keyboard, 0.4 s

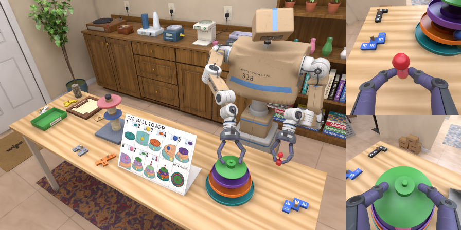R 198 832 781, -6 62 -78, -100 -1 7, 58, tips 0 -38 145, 0 37 147. L 444 909 843, -40 69 -61, -84 0 55, 18, tips 0 16 145, 0 -19 146. Base. Camera 1754, -5 58 81, 100 8 0

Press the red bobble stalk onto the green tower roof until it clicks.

R> a20 r34 w52 e3 z2 L> a58 r44 s15 e4 x15
